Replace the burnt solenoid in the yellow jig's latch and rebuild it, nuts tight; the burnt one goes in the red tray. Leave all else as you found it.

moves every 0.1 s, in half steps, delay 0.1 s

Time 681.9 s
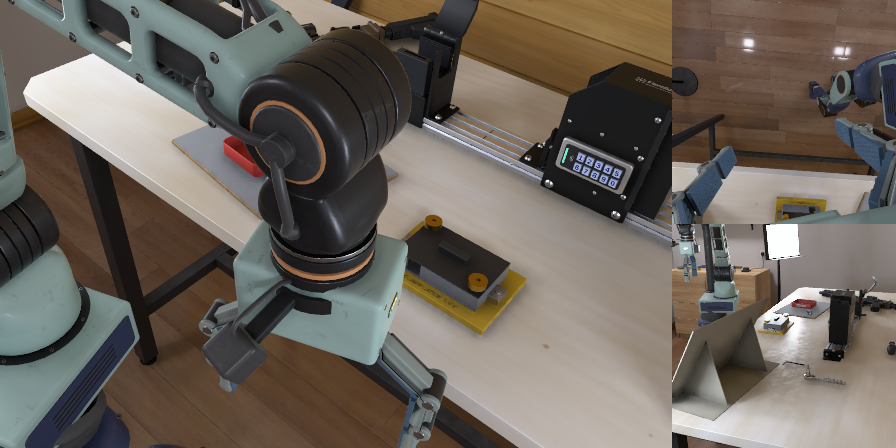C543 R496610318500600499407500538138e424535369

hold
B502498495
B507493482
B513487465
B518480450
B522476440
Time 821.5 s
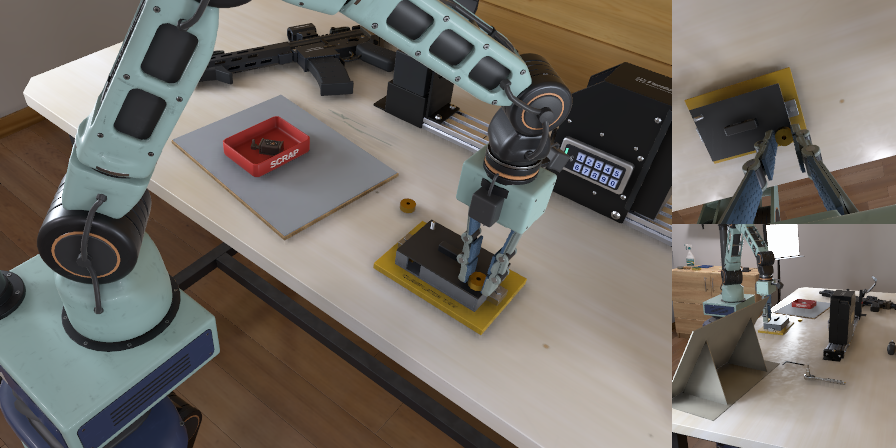C543 R553653395501600500567500425023e475542387

hold
hold
R500504500500500500512
hold
hold
hold
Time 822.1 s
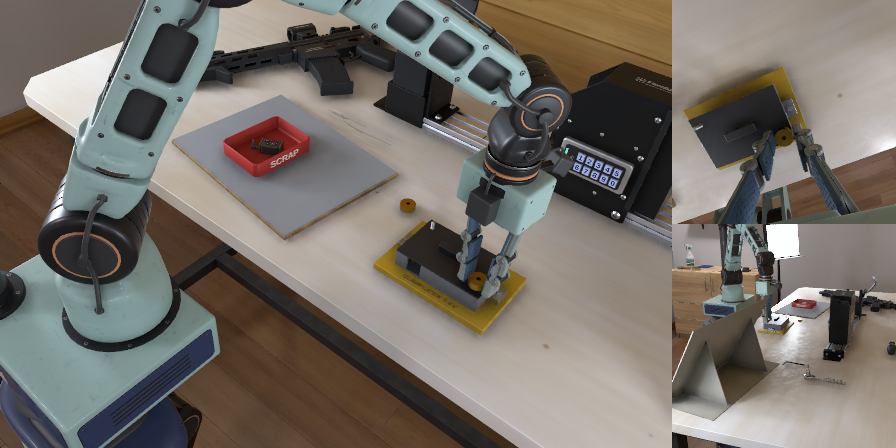C543 R553653395501600500565500424036e475543387

R500500500500474500500
R500500500500428500500
R500500500500398500500
R499500498500390500500
R500500500500388500500
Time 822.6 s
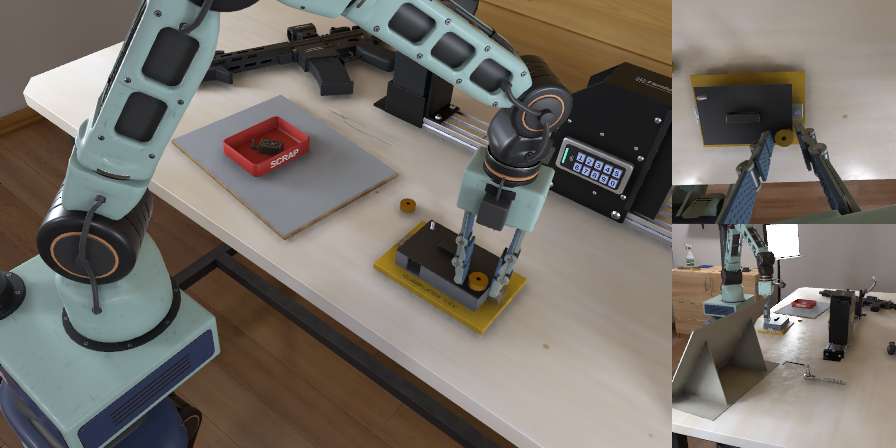C543 R553653395500600500596500471036e475543385

R500500500500390500500
R500500500502390499500e504502474
R500500500502388499500
R499500498500390500500
R500500500500390500500
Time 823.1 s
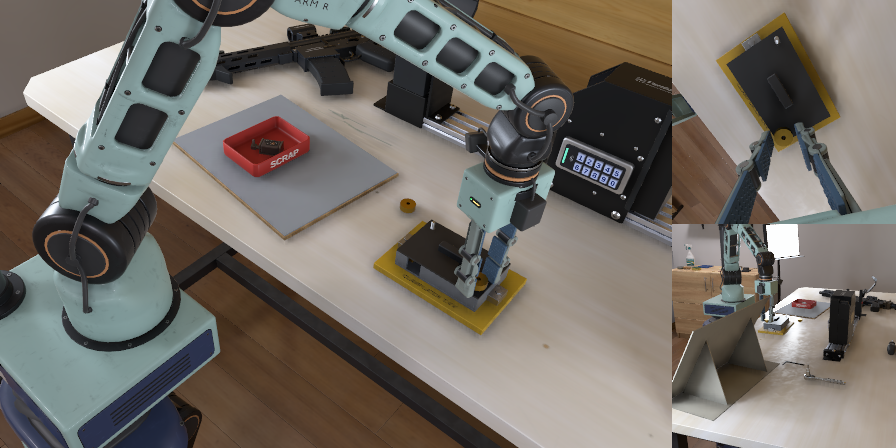C543 R553653395500600500572500569036e476543379

R500498500500388500500e504506474
R500500500500388500500
R500500500502390499500
R501500502502390499500
R500500500500390500500
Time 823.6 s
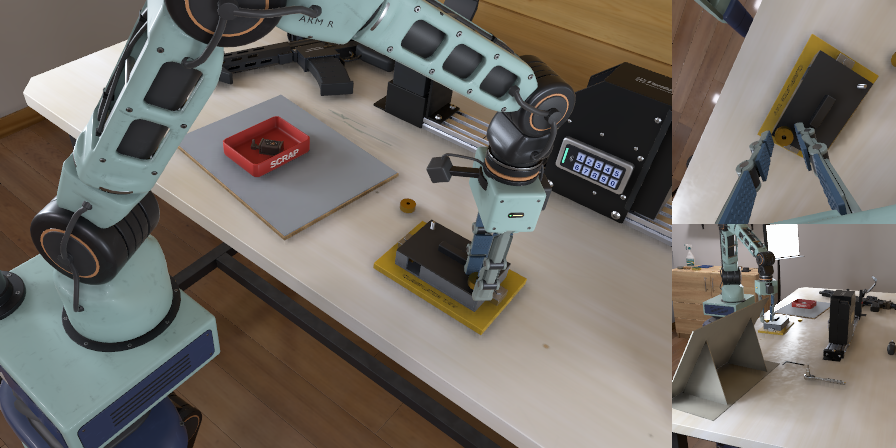C543 R553653395500600500485500599036e477544374

R500500500500390500500e506508469
R500500500502390499500
R499500498502388499500
R500500500499390498500
R500500500499388498500e507514466
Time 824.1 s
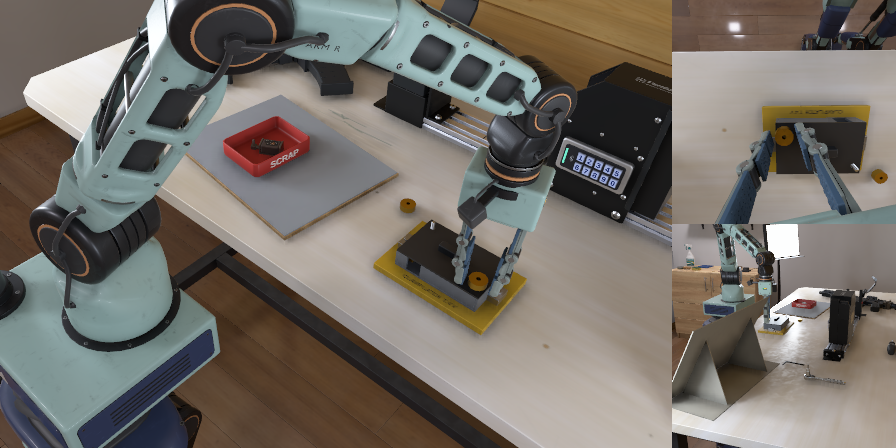C543 R553653395500600500403500526036e479547365

R500500500500388500500
R501500497502388499500
R500500500502390499500
R498500501500390500500e510524461
R500500500499388498500
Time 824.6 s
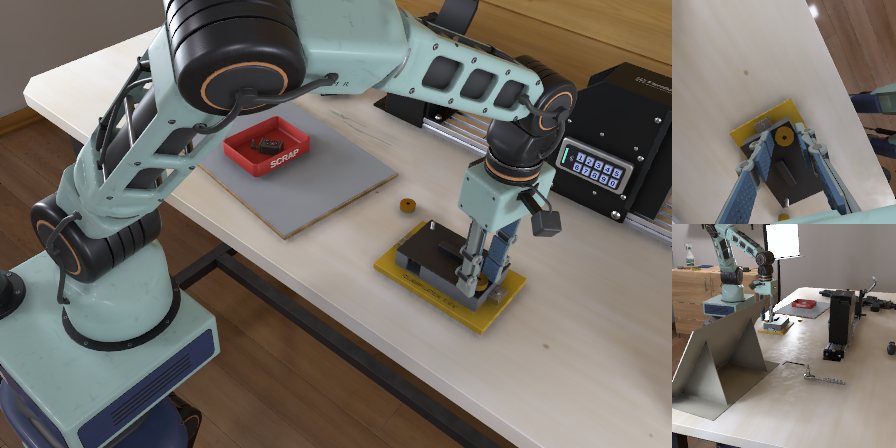C543 R552653395500600500430500428036e481552355

R502500499499390498500
R500500500500416500500
R500502500500460500500
R500500500500490500464
hold
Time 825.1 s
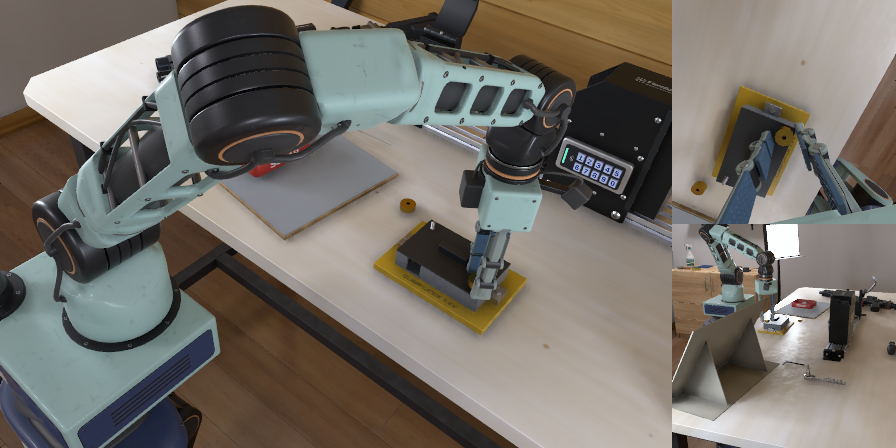C543 R553653395501600499494500400035e483556349

R500500500
hold
hold
hold
R500502500500526500500
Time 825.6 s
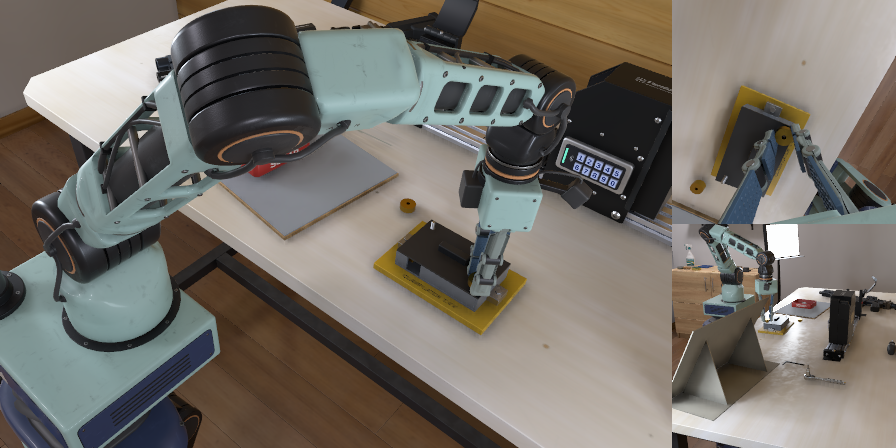C543 R553653395500600500494500400024e483556350

R500502500500570500500e494486518
R500502500501600502500
R500502500501610502500
R500502500500610500500
R500502500498612501500
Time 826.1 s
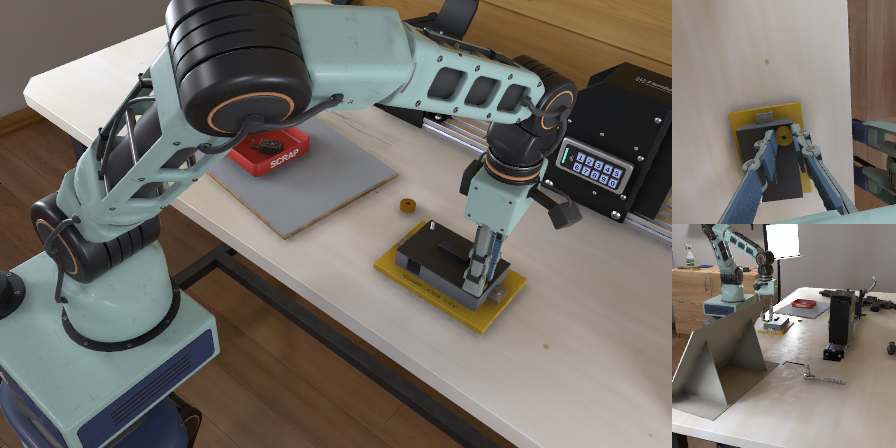C543 R553653395500600500426500433023e480550358

R500502500498610501500e493484534
R501502502498610501500
R501502502499612503500
R501504502499612503500
R501504502499612503500
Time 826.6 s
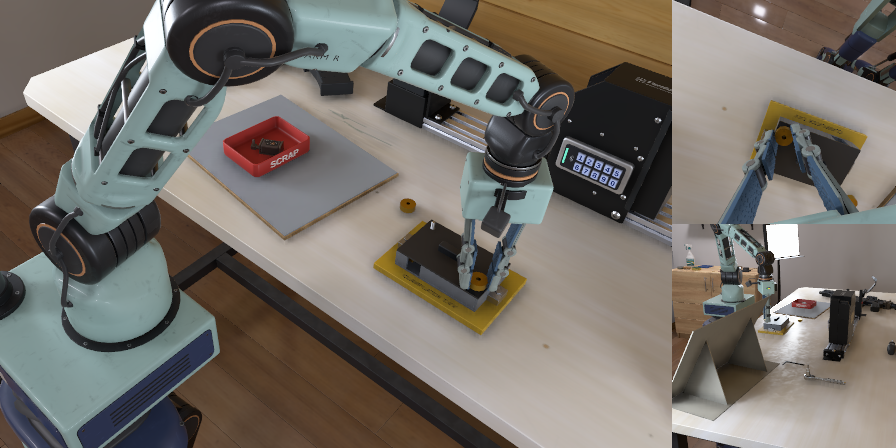C543 R552653395501600500405501532023e478546367

R501504502501610502500e498494525
R503504501501610502500
R503504501501612502500
R503504501501610502500
R503504501501610502500e500496520
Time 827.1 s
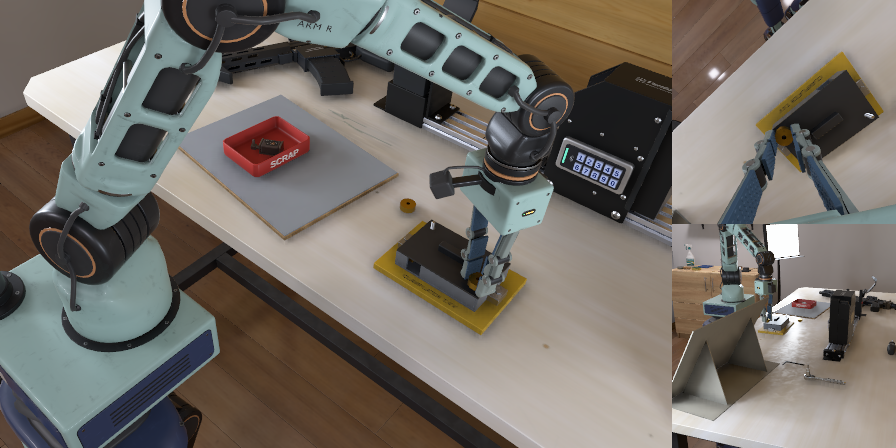C543 R552653395501600500481500598023e476544375

R503504501499612503500
R502504499498612501500
R502504499498612501500e499498518
R502504499500610500500
R502504499500610500500
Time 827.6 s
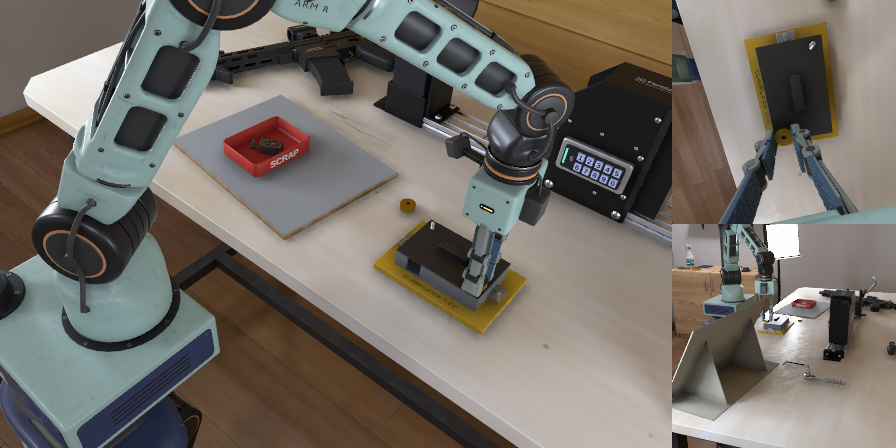C543 R552653395500600500576500565023e476543380

R502504499498610501500
R502504499498612501500
R502504499499612503500e502500514
R502504499499612503500
R502504499499610503500
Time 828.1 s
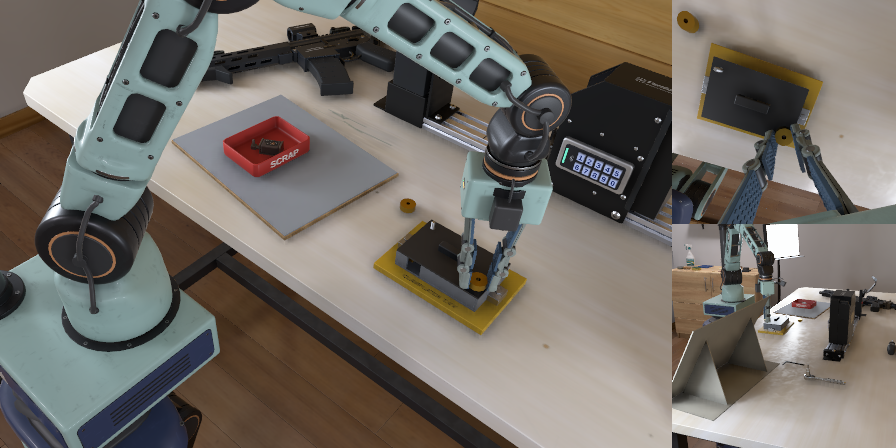C543 R552653395501600500597499475023e475542385

R502504499498586501500
R502504499500540500500
hold
hold
R502504499500498500512
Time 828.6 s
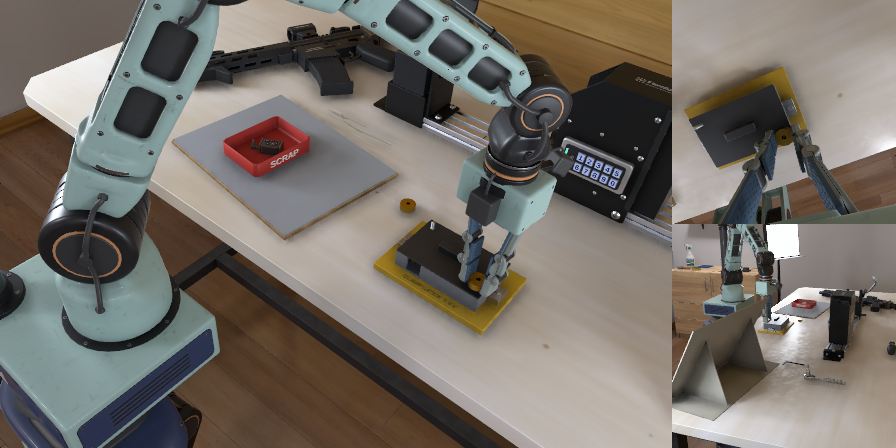C543 R553653395501600500565500424023e475542388

hold
hold
hold
R498500501500492500500
R498500501500452500500
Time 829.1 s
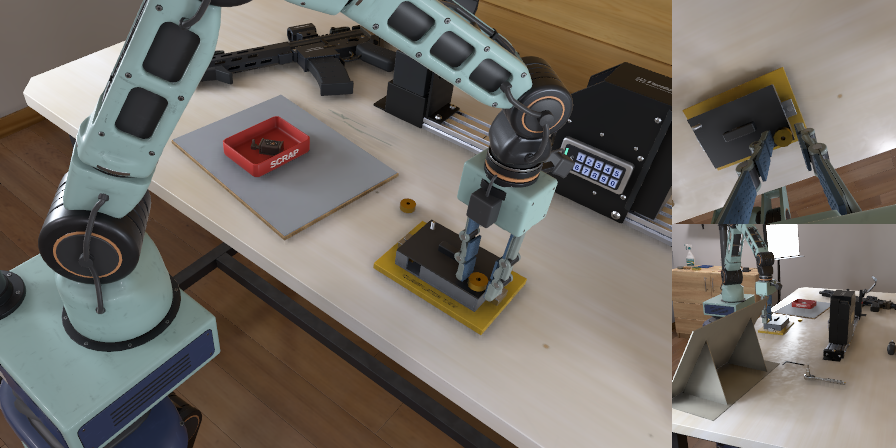C543 R553653395500600500566500425036e475542388

R500500500500412500500
R500500500500392500500e503502477
R500500500500388500500
R500500500500388500500
R500500500502388499500
